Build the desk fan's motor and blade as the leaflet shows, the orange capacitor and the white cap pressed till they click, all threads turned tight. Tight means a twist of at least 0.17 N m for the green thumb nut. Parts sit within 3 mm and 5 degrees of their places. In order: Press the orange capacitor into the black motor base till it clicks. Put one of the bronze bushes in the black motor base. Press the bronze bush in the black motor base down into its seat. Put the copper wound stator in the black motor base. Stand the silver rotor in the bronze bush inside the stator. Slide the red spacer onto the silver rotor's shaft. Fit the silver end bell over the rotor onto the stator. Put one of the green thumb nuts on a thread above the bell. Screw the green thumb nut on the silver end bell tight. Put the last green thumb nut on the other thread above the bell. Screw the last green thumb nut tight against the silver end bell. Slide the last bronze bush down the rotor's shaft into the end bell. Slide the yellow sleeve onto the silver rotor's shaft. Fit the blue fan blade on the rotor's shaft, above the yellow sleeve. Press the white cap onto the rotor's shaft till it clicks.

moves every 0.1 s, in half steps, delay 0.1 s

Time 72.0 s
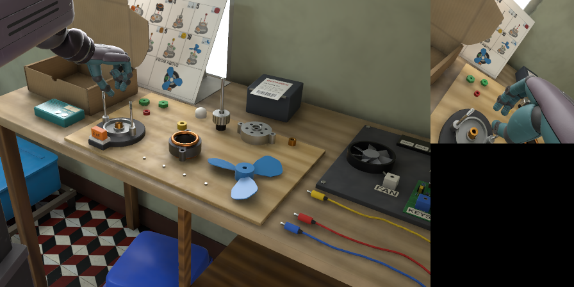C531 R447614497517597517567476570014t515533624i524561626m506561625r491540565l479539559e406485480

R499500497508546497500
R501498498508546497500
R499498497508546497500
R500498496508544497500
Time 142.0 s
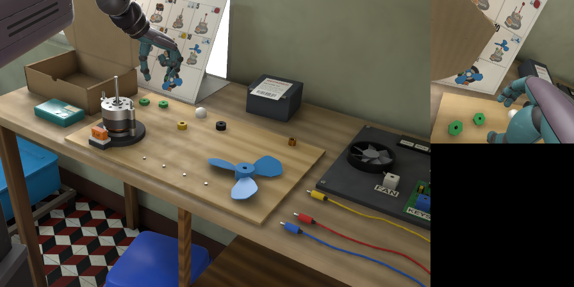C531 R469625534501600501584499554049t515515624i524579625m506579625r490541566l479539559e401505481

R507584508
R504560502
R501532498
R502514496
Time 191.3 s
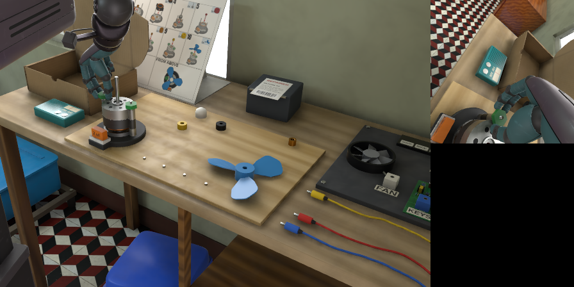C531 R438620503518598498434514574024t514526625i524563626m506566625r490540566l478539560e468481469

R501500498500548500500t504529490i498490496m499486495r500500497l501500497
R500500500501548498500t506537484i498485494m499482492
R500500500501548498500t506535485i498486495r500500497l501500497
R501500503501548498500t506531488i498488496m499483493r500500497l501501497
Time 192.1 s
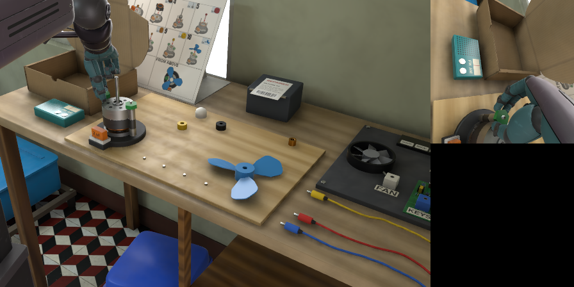C531 R437621503514598489481513597016t514531624i524559624m506564625r490540560l479540554e445478478

R504498500501548498500t505534485i497487495m499481492l500501498
R504498500501548498500t506534485r500501498
R504498500498548499500
R504500500498548499500m498480492r500501499l500501499
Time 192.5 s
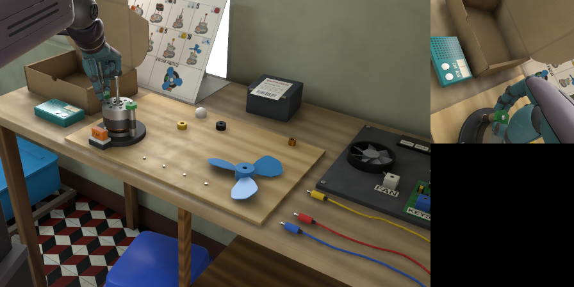C531 R437621504511598486508513599016t513531624i523559624m507565625r490541557l479541552e435478479

R507500499498548499500e443500504
R507498499500550500500
R508498497500550500500t508534485i499488496r499501499
R506500496500546500500
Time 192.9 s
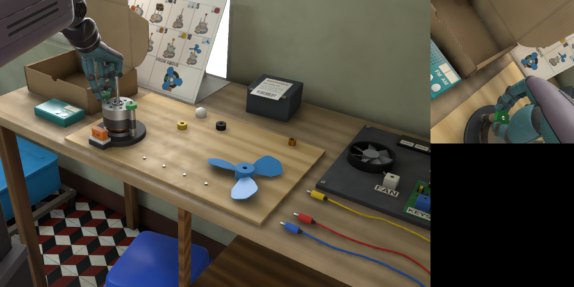C531 R437621504505598483539513591016t513531624i524558624m507564625r490542557l478541551e425478480

R506500496498534499500
hold
hold
hold
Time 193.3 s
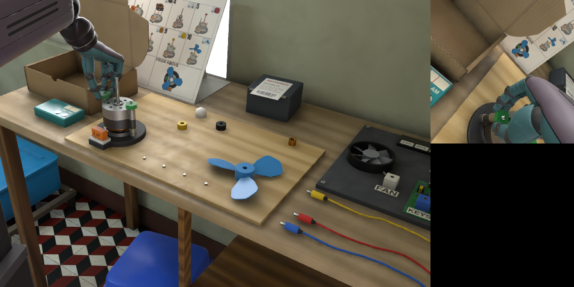C531 R437621504504598483549513586015t513531624i524557624m507564625r490542556l478542551e419478480

Rt510534485i497490496m498480491r500501499
hold
Rt505518494i498495498m500489496
Rt498500500i501500500m502500500r500499500
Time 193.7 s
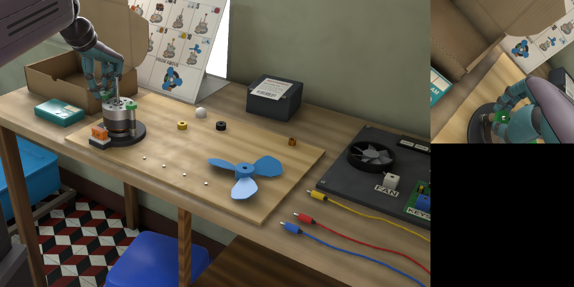C531 R437621504504598483549513586015t515531624i524558624m504564625r490543556l478542551e419478480

Rt498498500i501502500m502503500
Rt498496500i501504500m501505500
Rt499491499i501512500m500510499r500499502l500499501
Rt500490500i500515501m500508500r500499504l501497503
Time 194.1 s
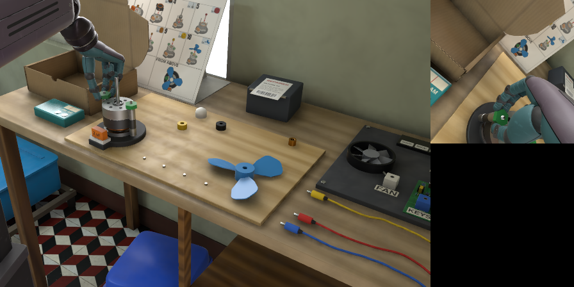C531 R438621504504598482549514586030t513524624i525566625m507572625r490541557l478541552e419478480

Rt502493500i499512501m500504500l501498505
Rt502499500i498504500r500499506l500499503
R499498497i499500500m500499500l500500502
Rr500500504l500500502
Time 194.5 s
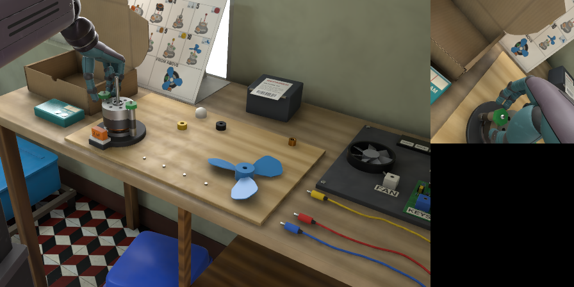C531 R438621504504598482549514586039t515520624i524573625m507574625r490540563l478539556e419478480

R502498496500494500500r500500502
R504498495500484500500r500500502l501500502
R507496494500472500500r500500502l501500502
R509496495500464500500
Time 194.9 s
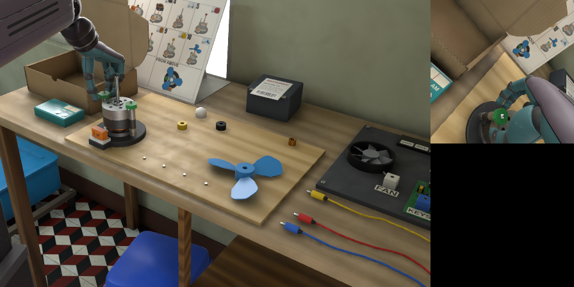C531 R438620503506598482540514591038t515521624i524573625m507573625r490540566l479539558e422478480

R509496495500458500500l500500502
R504498495500456500500l500500501
R502498496500454500500
R499498497501454503500
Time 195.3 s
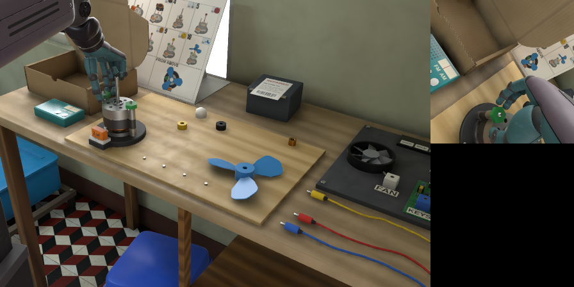C531 R439620503511598484515514598038t515521624i524573625m507573625r490540566l479539559e431477480

R499498497501454503500
R499498497502456501500
R500498496500456500500
R500500496500456500500
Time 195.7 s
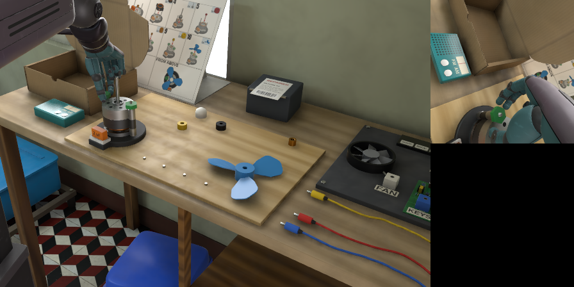C531 R439620503514598487492514599038t515521624i524573625m507573625r490540566l479539559e441477478

R500500496500454500500
R502500496500454500500
R502498496500454500500
R501498498499456502500
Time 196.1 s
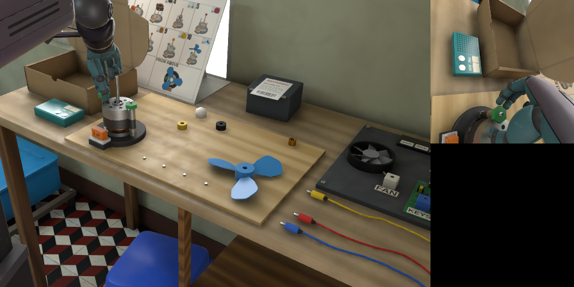C531 R439620503518598492463515592038t515521624i524573625m507573625r490540566l479539559e450478476

R500498496499458502500
R499498497502462501500
R502498496502472501500
hold
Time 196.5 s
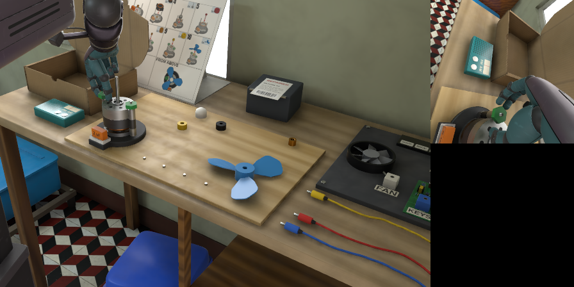C531 R439620503519598496445514582038t515521624i524573625m507573625r490540566l479539559e459478473

R501500498
R499500497500498500500
hold
hold
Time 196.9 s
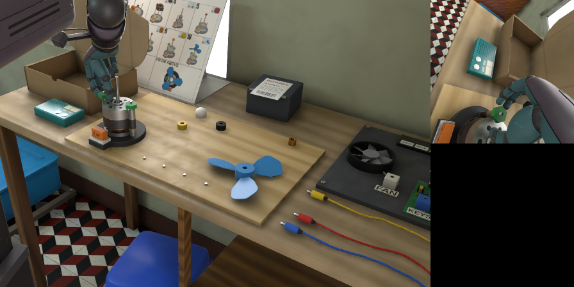C531 R439620503519598496443514581038t515521624i524573625m507573625r490540566l479539559e460479473

R497498501499500502500t500504501i500495500m500495500
R496498503
R496498503i500495500m500495500
Rt500505500i500495500m500495500
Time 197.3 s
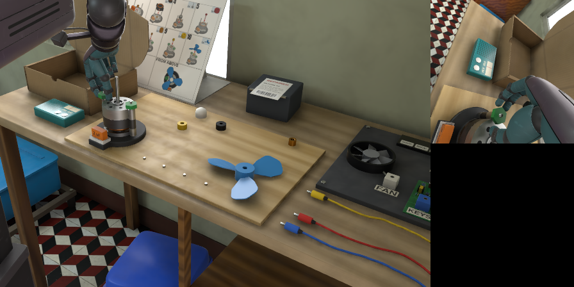C531 R439620504518598495443514581029t515524625i524568625m507568625r490540566l479539559e461479473

R498498499t500506500i500495500m500495500
R498498499500502500500t500506500i500495500m500495500
R498498499500516500500t500501500i500495500m500495500
R498500499500530500500t500503499i500499500m500499500
